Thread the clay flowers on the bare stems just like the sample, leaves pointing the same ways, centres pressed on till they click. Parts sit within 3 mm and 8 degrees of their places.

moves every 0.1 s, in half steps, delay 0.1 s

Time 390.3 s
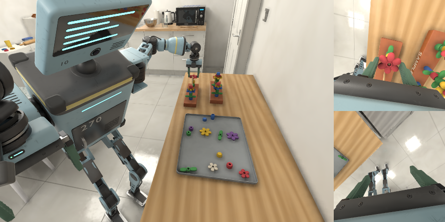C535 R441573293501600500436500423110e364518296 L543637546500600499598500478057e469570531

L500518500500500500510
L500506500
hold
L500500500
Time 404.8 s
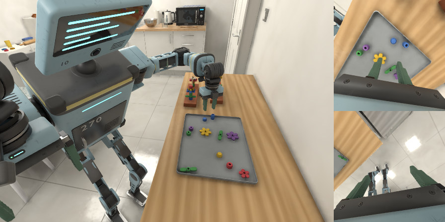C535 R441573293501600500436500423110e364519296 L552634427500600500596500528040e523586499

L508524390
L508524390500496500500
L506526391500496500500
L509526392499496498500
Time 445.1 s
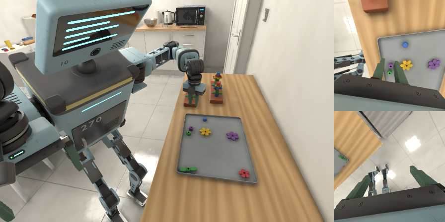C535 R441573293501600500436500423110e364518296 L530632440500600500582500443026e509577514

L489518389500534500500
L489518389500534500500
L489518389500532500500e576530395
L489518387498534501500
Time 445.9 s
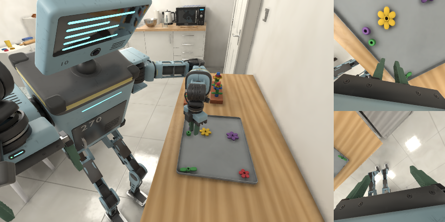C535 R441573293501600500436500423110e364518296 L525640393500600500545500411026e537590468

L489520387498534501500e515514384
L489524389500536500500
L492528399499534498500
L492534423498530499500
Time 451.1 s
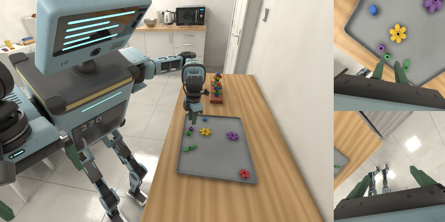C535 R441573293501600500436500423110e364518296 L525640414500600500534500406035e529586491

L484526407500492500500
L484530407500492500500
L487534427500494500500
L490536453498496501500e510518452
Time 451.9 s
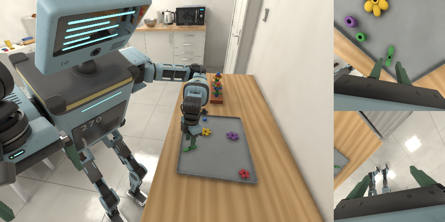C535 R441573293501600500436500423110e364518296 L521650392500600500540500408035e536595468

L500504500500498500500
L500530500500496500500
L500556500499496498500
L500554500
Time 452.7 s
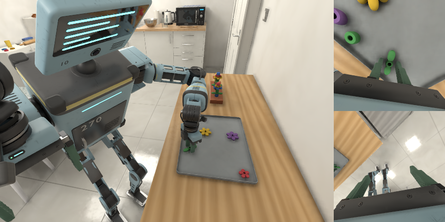C535 R441573293501600500436500423110e364518296 L522660392500600500542499409035e535599468

L500500500500500500483
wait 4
L500500500500500500495
hold
hold
L500468500500496500508
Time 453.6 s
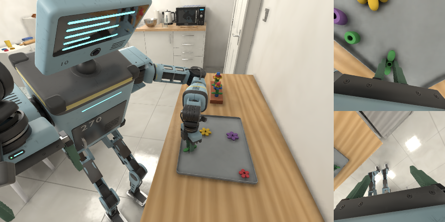C535 R441573293501600500436500423110e364518296 L522660392501600500542499409021e535599468

L499434504500490500500
L501410520500484500500
L504408538501478502500
L506422563501478502500
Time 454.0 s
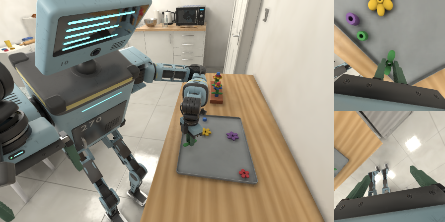C535 R441573293501600500436500423110e364518296 L522644396500600499552499415021e536592472

L508440585502478499500
L507460599502480499500
L509474603501482502500
L509480605501482502500
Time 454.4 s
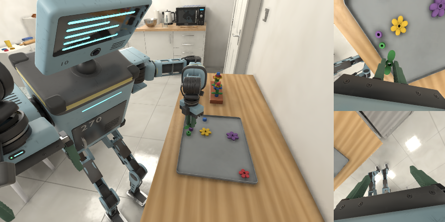C535 R441573293501600500436500423110e364518296 L524634416500600500564500423021e527585493

L509480605500482500500
L510480607500482500500
L509480605500482500500
L509480605502482499500e402472575
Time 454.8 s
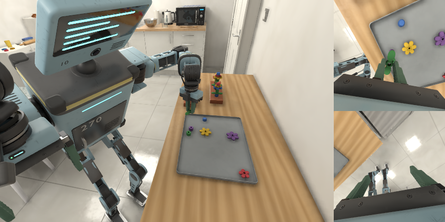C535 R441573293501600500436500423110e364518296 L526630436500600499573499432021e509576514

L510480607502482499500
L511480607500482500500
L509480605501484502500
L509480605500484500500
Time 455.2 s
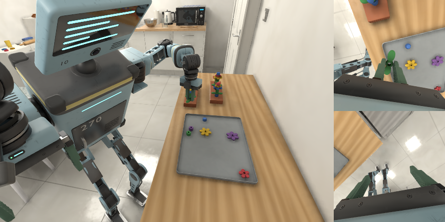C535 R441573293501600500436500423110e364518296 L528625462500600499582500443021e486571527

L511480605502482499500e413490525
L511480607502482499500e420496519
L510480607500482500500e429498512
L510478607500482500500e438494508
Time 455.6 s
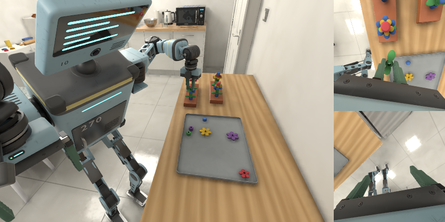C535 R441573293501600500436500423110e364518296 L530621481500600500588499453021e468569531

L509480605502482499500e450496505
L510480607502482499500e459496502
L511480605500482500500e469494500
L511482607500482500500e479496499
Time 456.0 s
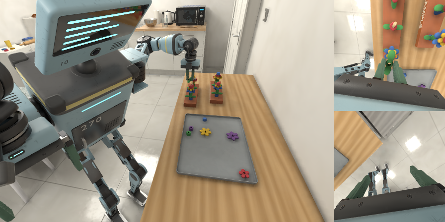C535 R441573293501600500436500423110e364518296 L532617504500600499594499465021e459568532

L510488601502482499500e485496500
L507500581502484499500e492498500
L505512557502488499500e498502501
L503510528
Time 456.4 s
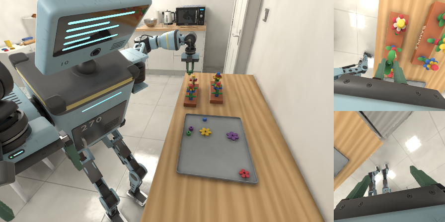C535 R441573293501600500436500423110e364518296 L534615524500600500597500477021e457568532

L502504508500498500500
hold
hold
L515504488
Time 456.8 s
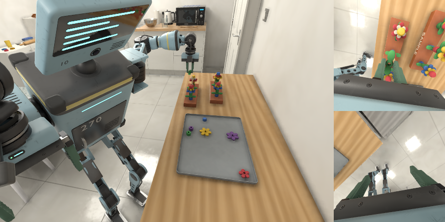C535 R441573293501600500436500423110e364518296 L534616526500600500598500478021e457569532

L527508476
L524510479501498502500
L513512488
L505520495
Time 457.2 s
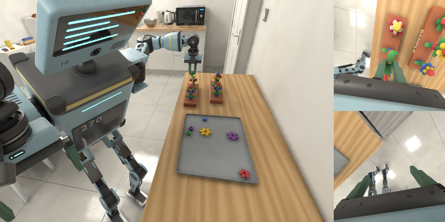C535 R441573293501600500436500423110e364518296 L538619522499600500598501479021e462568532

L501530498
L500544500e501518502
L500558500
L500566500
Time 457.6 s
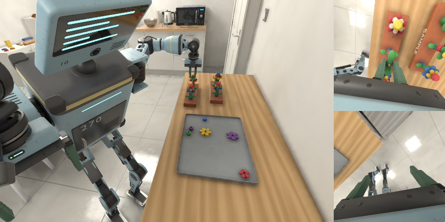C535 R441573293501600500436500423110e364518296 L539628522500600500598500479021e462571532

L500562500
L500540500
L500518500500500500510
L500506500
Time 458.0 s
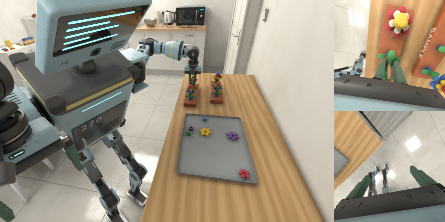C535 R441573293501600500436500423110e364518296 L539637522499600500598500479030e463572532

hold
hold
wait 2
L498468501e492498500
L498434499499502498500e494494500
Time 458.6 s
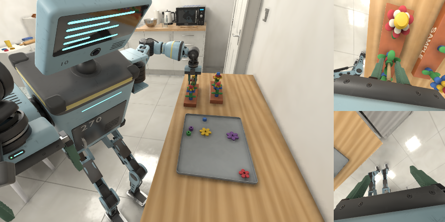C535 R441573293501600500436500423110e364519296 L538635522499600500598500479031e463572532

L498410492499508498500e496486499
L497408480500516500509e501480498
L493434450501524502500e508486498
L489470418500530500500e510496499
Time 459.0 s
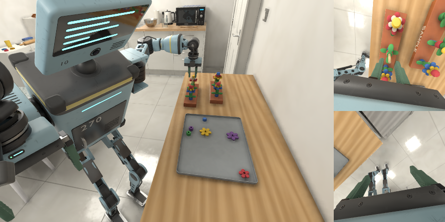C535 R441573293501600500436500423110e364519296 L538618519500600500596500472038e462569532

L486502400500532500500e514500498
L483524397500528500500e518506499
L483532395500526500500e527510499
L485532396500526500500
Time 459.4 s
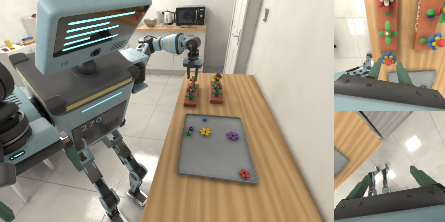C535 R441573293501600500436500423110e364518297 L535620498500600500587500451040e466570532

L485534396500524500500
L485532396498524501500
L483532397498526501500e566512485
L483532397500526500500e579516477
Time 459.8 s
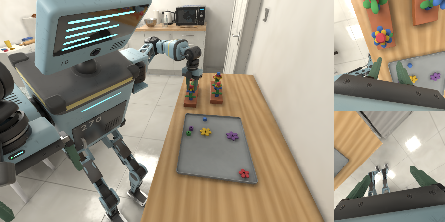C535 R441573293501600500436500423110e364518296 L531628473500600500575500434040e478571529

L485532396500526500500e584514474
L486532398498524501500e591516462
L485530396498524501500
L485530396500526500500
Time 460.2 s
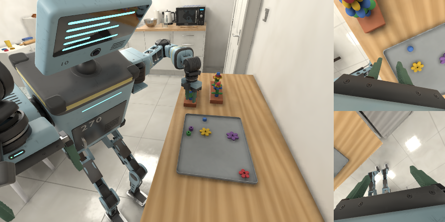C535 R441573293501600500436500423110e364518296 L528634453500600500563500423040e498574522

L483532397500526500500
L484534399500526500500
L484538401500526500500
L486540407498526501500
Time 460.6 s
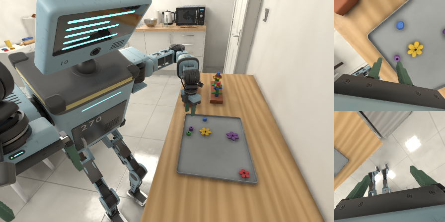C535 R441573293501600500436500423110e364518296 L524642429500600501545500411040e519581505

L490542430498522501500
L495540456500516500500
L497524480500508500500
L498508494
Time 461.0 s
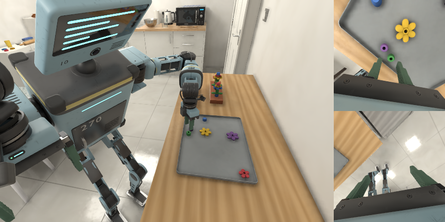C535 R441573293501600500436500423110e364518296 L522650418500600501534501406040e526587494

hold
hold
L500528500
L501554498
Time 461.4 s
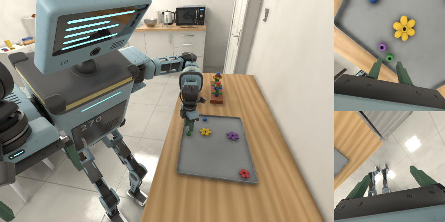C535 R441573293501600500436500423110e364518296 L522652418500600500534500406040e526587494

L502550499
L500530500
L498514501
L500504500
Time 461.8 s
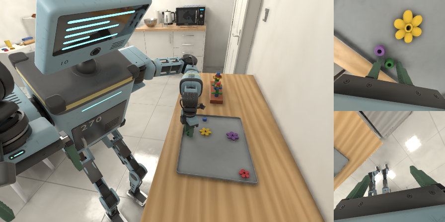C535 R441573293501600500436500423110e364518296 L522660418500600500534500406040e527590493

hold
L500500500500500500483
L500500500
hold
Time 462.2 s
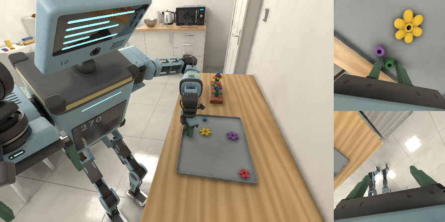C535 R441573293501600500436500423110e364518296 L522660418500600500534500406026e527590493

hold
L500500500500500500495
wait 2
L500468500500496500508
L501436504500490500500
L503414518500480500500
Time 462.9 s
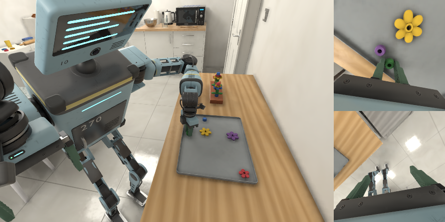C535 R441573293501600500436500423110e364518296 L522653418500600500537500407026e526588494

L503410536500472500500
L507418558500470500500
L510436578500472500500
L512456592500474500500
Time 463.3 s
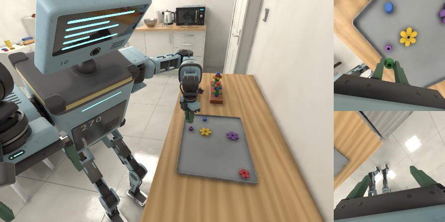C535 R441573293501600500436500423110e364518296 L524637427500600500553500415027e517580506

L514468600500476500500e409472580
L514474602500478500500e403484571
L515476604501476502500e402486561
L515476604501476502500
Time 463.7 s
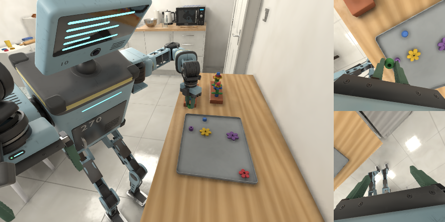C535 R441573293501600500436500423110e364518296 L527630448500600499567499426026e497575522

L513476604502478499500
L515474604502478499500
L514476602500476500500
L515476604500476500500e428496517
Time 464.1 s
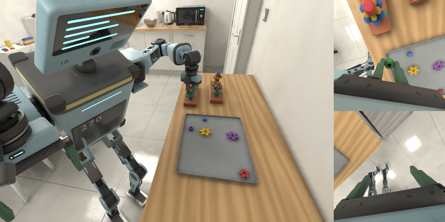C535 R441573293501600500436500423110e364518296 L530625470500600500579500439026e477572530

L514476602502478499500e439500512
L514476602502478499500e448498507
L514476602500478500500e454496506
L514476602500476500500e466494503
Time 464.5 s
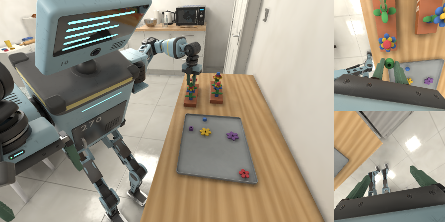C535 R441573293501600500436500423110e364519296 L533619495500600499589500455026e465571532

L515476604502476499500e474496503
L514478602502478499500
L514482600500476500500
L513496579502478499500
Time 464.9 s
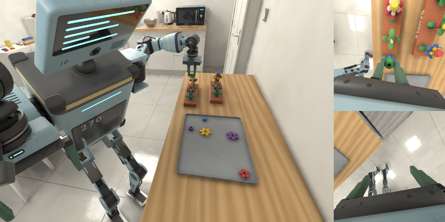C535 R441573293501600500436500423110e364518296 L536615514500600499595500469026e461570532

L508508554502484499500
L505510526502492499500
hold
L500502500
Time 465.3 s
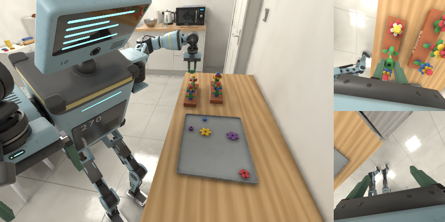C535 R441573293501600500436500423110e364518296 L537616524500600500598500479026e461569532

hold
L499500498500500500509
L504504491
L506508484
L507510486e508508500
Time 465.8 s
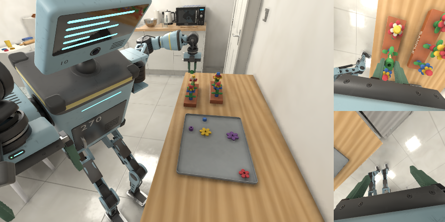C535 R441573293501600500436500423110e364518296 L538616523500600500598500479027e461569532

L504512493e508510500
L501520498
L499532498
L500560500
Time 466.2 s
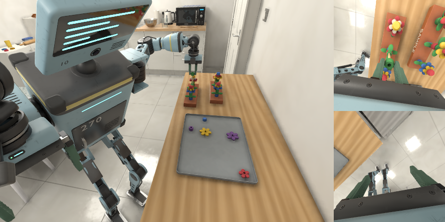C535 R441573293501600500436500423110e364518296 L538620522500600500598500479027e462571532

L500584500e502522501
L500564500
L500528500500500500510
L500506500
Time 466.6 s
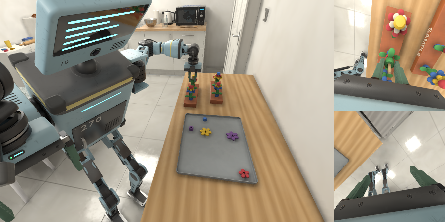C535 R441573293501600500436500423110e364518296 L538633522500600500598500479027e462574532

hold
hold
hold
hold
L500466500
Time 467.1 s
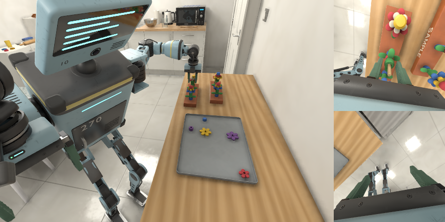C535 R441573293501600500436500423110e364518296 L538634522500600500598500479037e462574532

L499432496500498500500
L500418477500494500500e506484498
L504424453500490500535e518490497
L507458424498486501500
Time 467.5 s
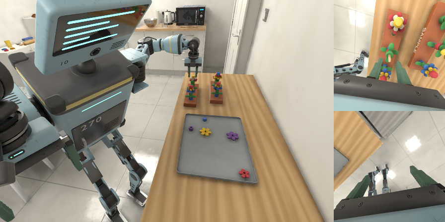C535 R441573293501600500436500423110e364518296 L539618517500600500599500483038e463571532

L507498401500486500500
L508524390501488502500
L509532392500488500500e552506493
L509534394498488501500e559508489
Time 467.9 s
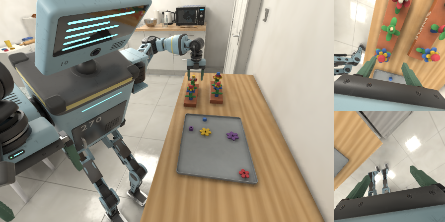C535 R441573293501600500436500423110e364518296 L541622492500600501600500494072e472570531

L509534394498490501500e564508485
L507534395498490501500e571510479
L507534393500488500500e576512476
L509534392500488500500e581514470
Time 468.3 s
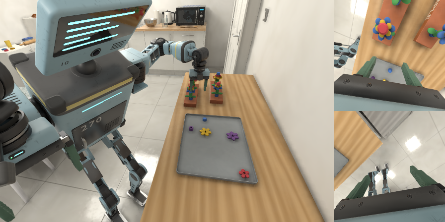C535 R441573293501600500436500423110e364518296 L542629469500600500600500502072e488572526

L509534394500488500500e585516461
L507534395500490500500
L507534395498490501500
L509534392498488501500
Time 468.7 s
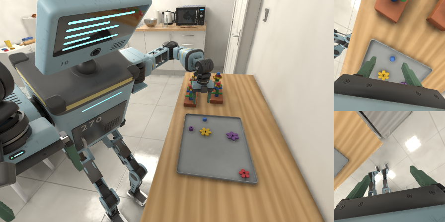C535 R441573293501600500436500423110e364518296 L544636449500600500600500509072e506576516

L509534394500488500500
L508538397499488498500
L508542403499488498500
L505544426500490500500
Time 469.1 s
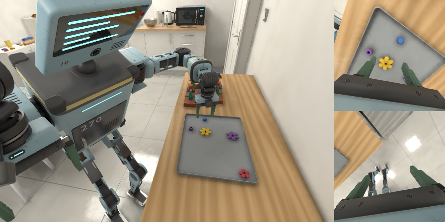C535 R441573293501600500436500423110e364518296 L545644427500600500598500518072e522583500

L504542453500494500500
L501526481
hold
hold
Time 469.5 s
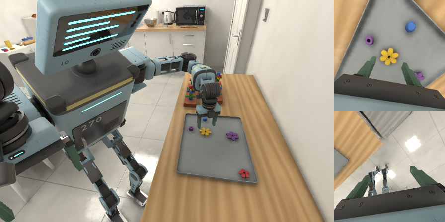C535 R441573293501600500436500423110e364518296 L546650421500600500598500520072e526587495

L501500502
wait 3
L502500501
hold
hold
